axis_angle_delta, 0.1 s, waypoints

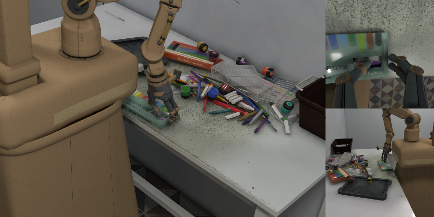R 236 -162 26, 20 -11 -97, 8 -99 13, 31, tips 0 -23 122, 10 22 123, -10 22 123. Camera -693 -988 876, 62 56 -55, 70 -71 8

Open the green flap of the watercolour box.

position: 0.0 -0.2 -0.4; rotation: -0.76 0.06 -0.64 0.7; gripper: 2.3; thumb: 0.0 0.4 0.1; index: 0.0 -0.5 0.0; middle: 0.0 -0.5 0.0
